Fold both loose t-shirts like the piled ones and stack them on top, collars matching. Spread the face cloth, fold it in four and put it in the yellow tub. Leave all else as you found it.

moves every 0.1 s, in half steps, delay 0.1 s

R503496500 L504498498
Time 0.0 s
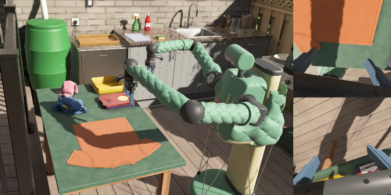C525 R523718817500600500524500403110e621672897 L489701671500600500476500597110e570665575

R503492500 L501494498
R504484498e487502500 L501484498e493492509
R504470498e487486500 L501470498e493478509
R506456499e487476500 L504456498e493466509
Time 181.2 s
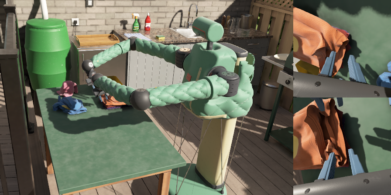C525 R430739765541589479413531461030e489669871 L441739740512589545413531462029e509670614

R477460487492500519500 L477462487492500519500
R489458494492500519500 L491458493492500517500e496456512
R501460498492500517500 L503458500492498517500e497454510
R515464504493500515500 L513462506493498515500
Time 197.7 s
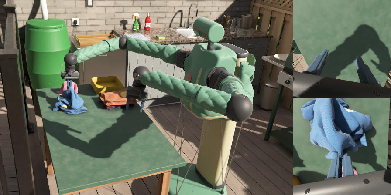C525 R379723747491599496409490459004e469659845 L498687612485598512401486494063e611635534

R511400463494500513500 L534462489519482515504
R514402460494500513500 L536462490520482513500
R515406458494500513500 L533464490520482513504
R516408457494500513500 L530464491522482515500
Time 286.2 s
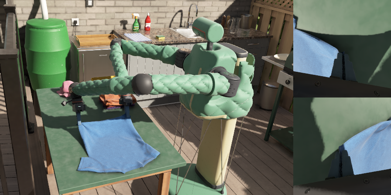C525 R486743688515591461537459417003e461663830 L414742656515591461463541583002e510649615

R472532567500500497500e534512563 L473530566498500499500
R476526560 L476526560498500499500
R484520546501500498500 L481518546
R491512531501500498500 L490512533500500500500
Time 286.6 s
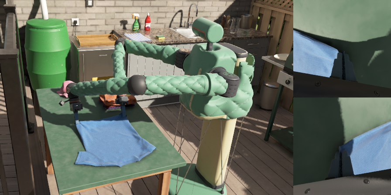C525 R480749702516591461537458417003e468665845 L408749670517591461463542583002e504657630

R496504515 L496504515
R499500504 L500500503
hold
hold
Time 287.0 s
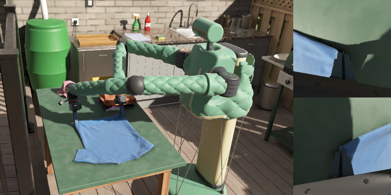C525 R478752707517591461537458417003e471666848 L406751674517591461463542583002e502660636

hold
hold
R504498498 L505496497
R505498494 L507498495
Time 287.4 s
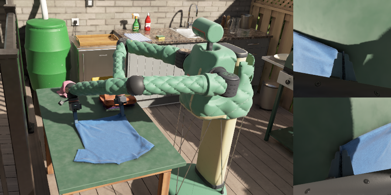C525 R478752707517591461537458417003e471666849 L406751674517591461463542583002e502660636

hold
hold
hold
hold
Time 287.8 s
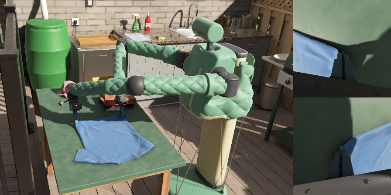C525 R478752706517591461537458417003e470666848 L406752674517591461463542583002e503660635

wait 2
R500502503500498500512 L503500500501498498513
R498504503 L500504503
R498504503 L500504503
hold
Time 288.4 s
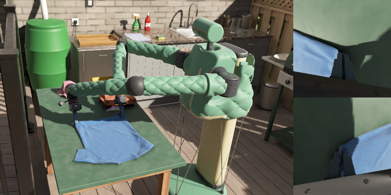C525 R478752707517591462537458417016e471667848 L406752674518591462463542583002e502661636

hold
hold
hold
hold
R502498501500500500514 L502498504500502500514
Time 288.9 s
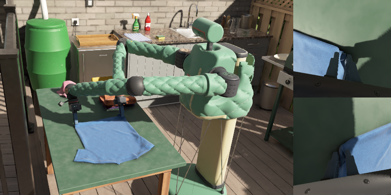C525 R477753707517591462537458417015e471667848 L406753674518591462463542583015e502661636

R501500506 L501500508
hold
L502498501
hold
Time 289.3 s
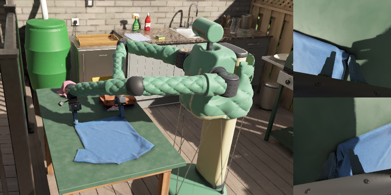C525 R477753708518591461537458417029e471667849 L405753675518591462463542583029e502662638

hold
hold
hold
R497498510503500502500 L498498512502500501500e493516535
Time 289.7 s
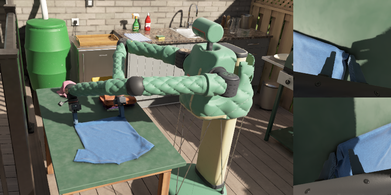C525 R477753707518591461537458417029e471667849 L405753675518591462463542583029e502662638

R491500524505500504500 L493498525505500504500e492518542
R486500537509500505500 L487498538508500506500e492528545
R482498545511500506500 L482496545512498507500
R481492544513500506500 L482492545513500506500
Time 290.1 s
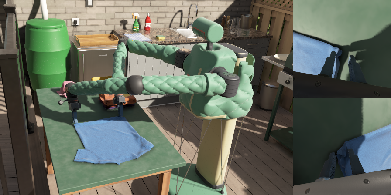C525 R475754713515593466538462416029e473666852 L403754681515593465462538584029e501662641

R485488539513500506500 L487488538513500506500
R491476524515500507500 L494478523515500507500
R497466513517500508500 L498466512515500507500
R502454504515500507500e488472483 L500452503514500508500
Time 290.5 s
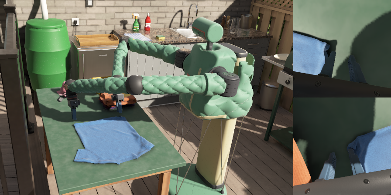C525 R471751720511596474540472413029e475664855 L400751688511596475460528588029e501663642

R503450502513500506500e488468483 L503450502512500507500
R502454501509500505500e491478483 L503452500509500505500
R501462498508500503500 L502462501509500502500
R503480500 L503482502
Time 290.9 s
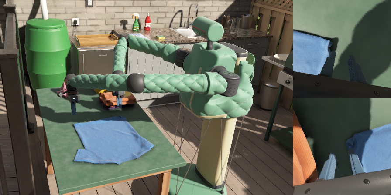C525 R471742721507598482541481411029e474658853 L400741689507598482460519589029e503656636

L501490498
hold
R503498500
hold
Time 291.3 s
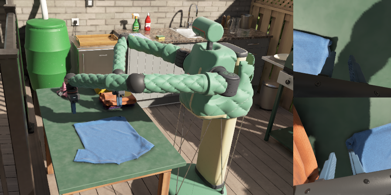C525 R471740721507598483541482410029e473657852 L399740689507598484460518590029e503656635

hold
L504496498
L504496498
hold
L504496498
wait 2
R504492498504506501500 L515480481503494502500
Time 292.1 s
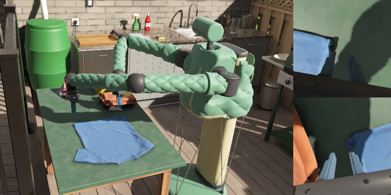C525 R471740721507598483541482410029e473657852 L400740689507598484460518590029e503656634

R505486494506514502500 L528462461505488504500
R507480488509522502500 L541444438506482505500
R509478489509528502500 L553436433508478506500
R509476492509530502500 L560432428508474506500
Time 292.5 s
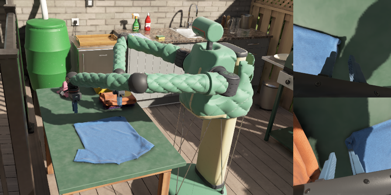C525 R471738720505599487533486407029e472656849 L404734682506599486453515587029e507651623

R509478492509528502500 L562436432509474505500
R507480491510530500500e482484468 L564442436509476505500
R507484491512530502500 L564450438509476505500e549474419
R506486492512528502500 L567460441509476505500
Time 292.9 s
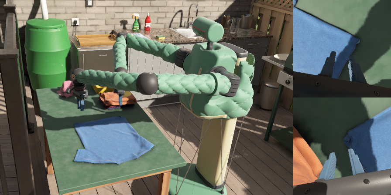C525 R473734718502600492512492401029e469652845 L417722668503600493438507578029e518641600

R508488493510528500500 L572464442509474505500
R507492491507528501500 L575478447508474503500
R506496492504526501500 L577484451503474502500
R508498493503524502500 L581490452502472501500e553492440
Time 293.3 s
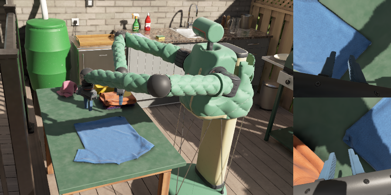C525 R474733716500600499492499400029e466650840 L430715657500600499425501566029e531636583

R508498493502522501500 L584490455502470501500e553488445
R508496493500522500500 L592492455501470498500e556490445
R508496493500522500500 L602492455501470498500e563490443
R508496493500522500500 L603492459501470498500
